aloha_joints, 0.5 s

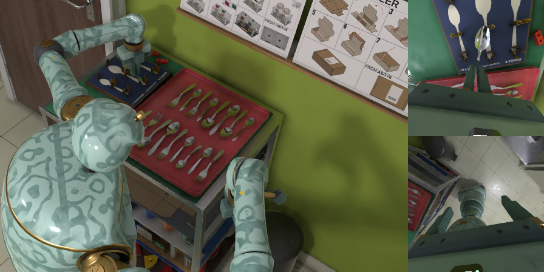R joints 132 39 -99 116 -96 110 -140, 387 -142 1151, 0 0 -100, 0 -100 0, 110. L joints 108 109 -99 96 121 -111 132, 269 646 980, 0 4 -100, 95 32 1, 8. Torso joints 322. Base. Camera 74 -727 2225, 22 62 -75, 96 -26 7
[1.888, 1.905, -1.725, 1.680, 2.104, -1.939, 2.301, 0.07, 2.298, 0.672, -1.727, 2.017, -1.679, 1.918, -2.452, 1.00, 0.322, 0.000, 0.000, 0.000]

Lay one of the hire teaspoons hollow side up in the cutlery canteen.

[1.857, 2.039, -1.738, 1.682, 2.085, -1.920, 2.585, 0.04, 2.292, 0.672, -1.729, 2.020, -1.682, 1.913, -2.448, 1.00, 0.324, 0.000, 0.000, 0.000]
